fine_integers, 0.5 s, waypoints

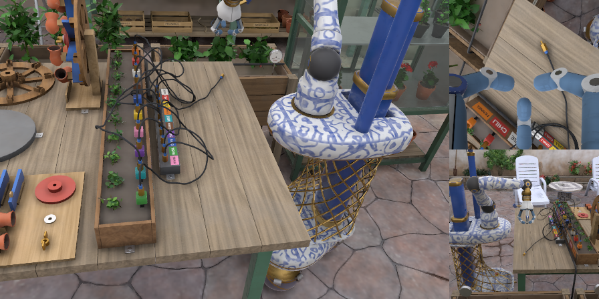R 341 -304 221, 0 -42 -91, 0 91 -42, 26, tips 0 -21 132, 18 11 133, -19 11 132. Base. Camera 702 1088 805, -22 -74 -63, -97 22 9
34094,-30425,22124,-33,-30653,6746,2626,0,-2112,13232,1807,1056,13285,-1850,1062,13215,0,0,0

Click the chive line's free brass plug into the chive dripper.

33904,-31557,6275,-5436,-28457,8505,2689,0,-2178,13235,1795,1055,13292,-1840,1080,13250,5,3,1
